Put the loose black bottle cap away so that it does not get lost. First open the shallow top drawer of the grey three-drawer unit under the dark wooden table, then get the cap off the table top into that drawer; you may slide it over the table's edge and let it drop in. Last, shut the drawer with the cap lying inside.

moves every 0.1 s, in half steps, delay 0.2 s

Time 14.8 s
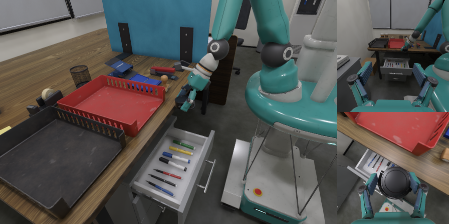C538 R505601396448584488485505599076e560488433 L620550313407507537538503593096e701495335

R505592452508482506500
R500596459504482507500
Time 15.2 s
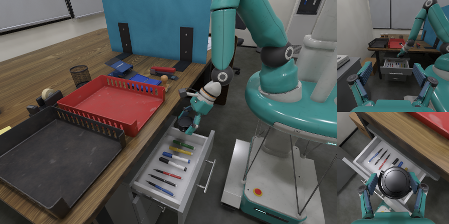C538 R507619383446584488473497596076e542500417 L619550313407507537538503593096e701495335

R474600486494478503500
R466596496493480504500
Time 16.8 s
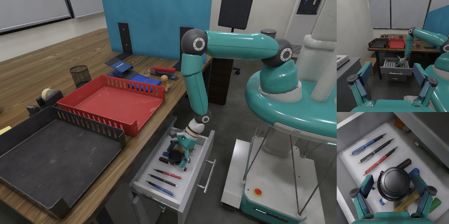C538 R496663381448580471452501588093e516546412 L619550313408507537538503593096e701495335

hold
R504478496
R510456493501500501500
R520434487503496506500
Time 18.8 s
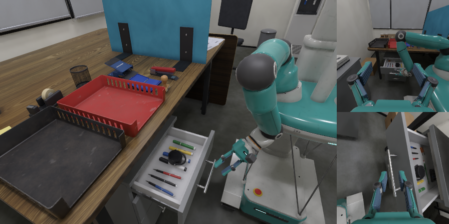C538 R542653359428567482433440544030e549552358 L619550313408507537538503593096e701495335

R462538503510496505500
R469526502
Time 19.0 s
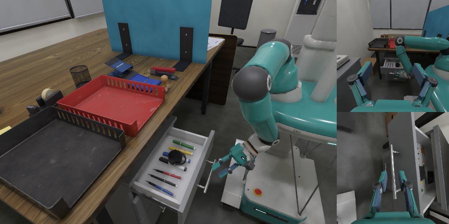C538 R539659361426565485434433535030e547560359 L619550313408507537538503593096e701495335

R479514501
R490504501
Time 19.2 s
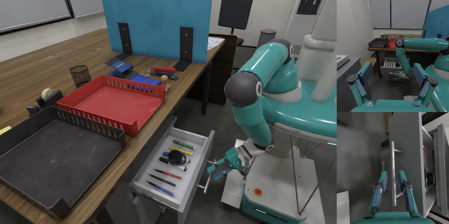C538 R535664361425564486435431531030e543564362 L619550313408507537538503593096e701495335

R497500500
hold
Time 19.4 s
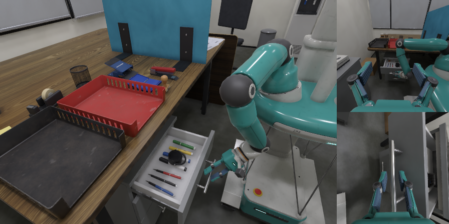C538 R533666362424564486435430531030e541566364 L619550313408507537538503593096e701495335

R500498500500500500470
hold
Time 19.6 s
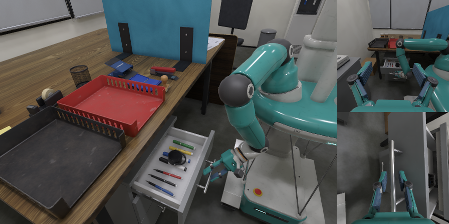C538 R532666361424564486435430531030e541566364 L619550313408507537538503593096e701495335

hold
hold
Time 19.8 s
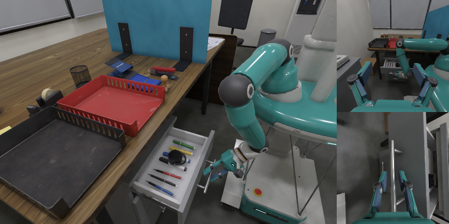C538 R532666361425564486435430531030e541566364 L619550313408507537538503593096e701495335

hold
hold
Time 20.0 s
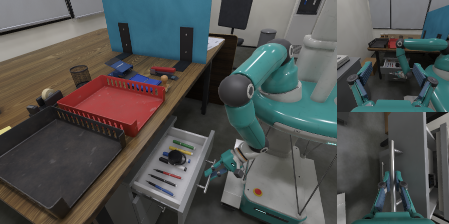C538 R532666361424564486435430531011e541566364 L619550313408507537538503593096e701495335

hold
hold
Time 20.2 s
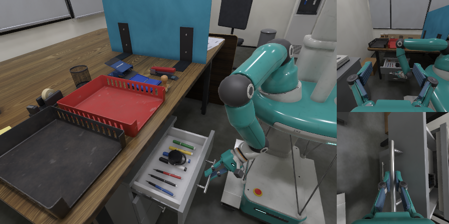C538 R532666361424564486435430531011e541566364 L619550313408507537538503593096e701495335

R491496505
R478496512
R461496520
R445496526
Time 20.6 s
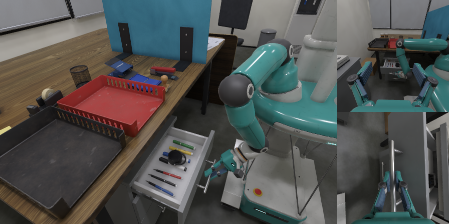C538 R532666361424564486435430531011e540566364 L619550313408507537538503593096e701495335

R431496534
R416496539
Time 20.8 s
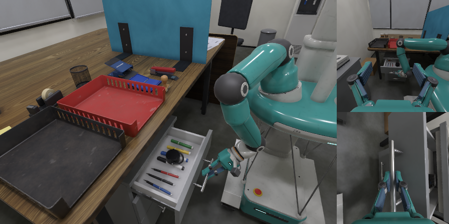C538 R528666363425564486435431531011e537566368 L619550313408507537538503593096e701495335

R411496542
R409496543
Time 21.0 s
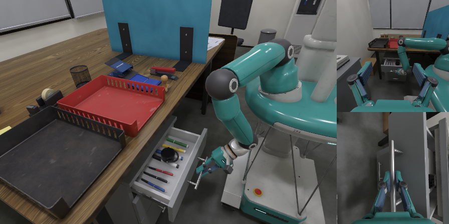C538 R522666366425564486435431531011e531565375 L620550313408507537538503593096e701495335

R411496542
R415496538
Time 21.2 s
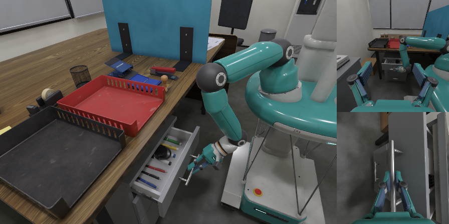C538 R512666371425564486435431531011e525564384 L620550313408507537538503593096e701495335

R427496533
R438496527
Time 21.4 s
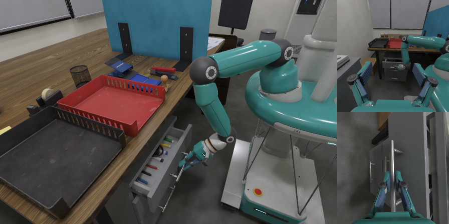C538 R503666375425564486435431531011e520562392 L620550313408507537538503593096e701495335

R450496522
R461496517
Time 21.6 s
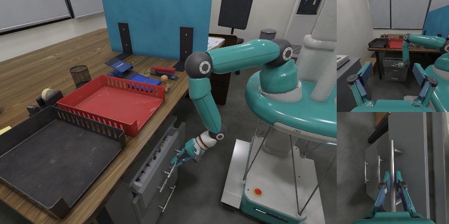C538 R495666379425565486435431531011e518560399 L620550313408507537538503593096e701495335

R474496510500500500500
R489496502500498500519
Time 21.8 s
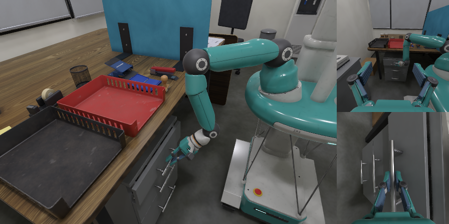C538 R491666381425565486435431531011e517560403 L620550313408507537538503593096e701495335

R499496499
hold
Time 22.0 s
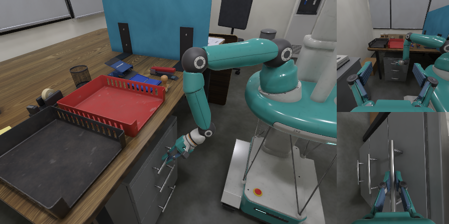C538 R486666383425564487435430531011e516559405 L619550313408507537538503593096e701495335

hold
hold
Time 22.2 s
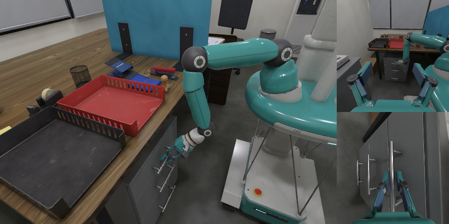C538 R486666383425564486435430530016e516559405 L619550313408507537538503593096e701495335

hold
hold
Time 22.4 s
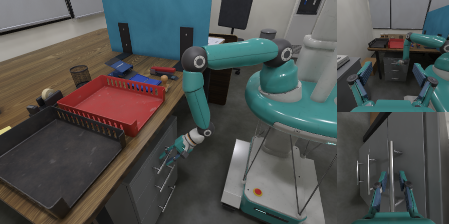C538 R486666383425564486435430530030e516559405 L619550313408507537538503593096e701495335

R514486503
R528474504500500500516
R544462506
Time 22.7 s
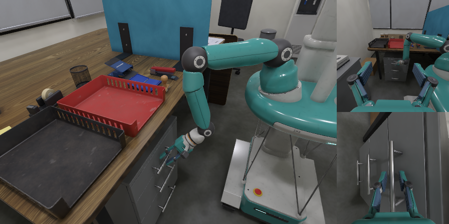C538 R486666383425564486435431530030e516559405 L619550313408507537538503593096e701495335

R555456506500500500533
R558456506
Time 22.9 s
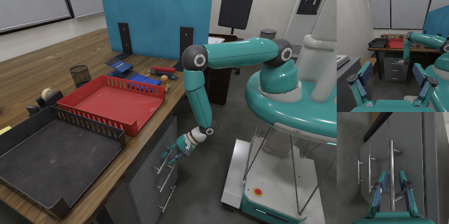C538 R489664384425564486435431530030e516557405 L619550313408507537538503593096e701495335

R552460506499502501540
R541468503500500500532
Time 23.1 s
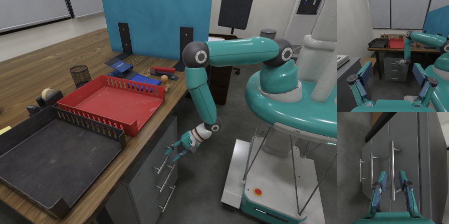C538 R495659384425565486435431530037e517553404 L619550313408507537538503593096e701495335

R528478501500500500500
R514488501
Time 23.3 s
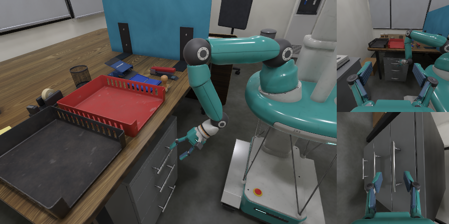C538 R500655385425564486435431531061e518551402 L619550313408507537538503593096e701495335

hold
R501498501
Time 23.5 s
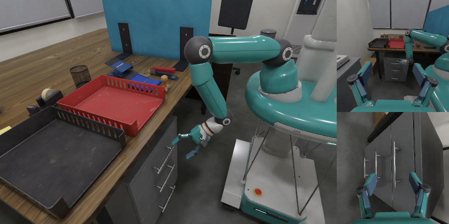C538 R503653385425565485435431530080e518549401 L619550313408507537538503593096e701495335

hold
hold
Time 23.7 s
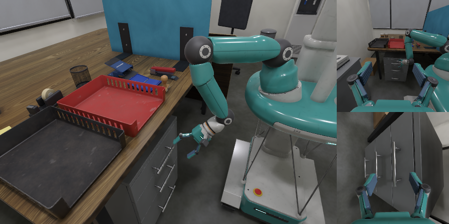C538 R504652385425564486435431531080e518549401 L619550313408507537538503593096e701495335

hold
hold
